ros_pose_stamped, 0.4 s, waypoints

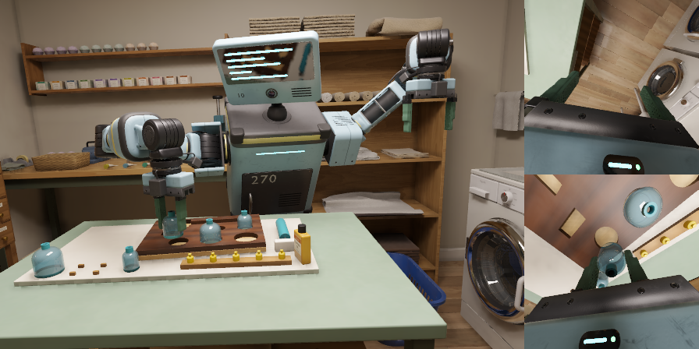R 533 -345 91, 1 0 -100, 57 82 1, 45. L 492 331 282, 0 0 -100, 0 100 0, 110. Base. Camera 1310 -259 344, -97 16 -19, 17 98 -4
right_pose: {position: {x: 0.5330, y: -0.3445, z: 0.0910}, orientation: {x: 0.301, y: 0.954, z: 0.002, w: 0.005}}
right_gripper: {position: 0.0450}
left_pose: {position: {x: 0.4923, y: 0.3313, z: 0.2816}, orientation: {x: 0.000, y: 1.000, z: 0.000, w: 0.000}}
left_gripper: {position: 0.1100}
base: {forward: 0.0000, left: 0.0000, turn_left: 0.000}

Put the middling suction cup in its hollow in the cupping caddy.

right_pose: {position: {x: 0.5145, y: -0.3372, z: 0.0798}, orientation: {x: 0.258, y: 0.966, z: 0.002, w: 0.002}}
right_gripper: {position: 0.0392}
left_pose: {position: {x: 0.4926, y: 0.3315, z: 0.2815}, orientation: {x: 0.000, y: 1.000, z: 0.000, w: 0.000}}
base: {forward: -0.0001, left: -0.0001, turn_left: 0.000}
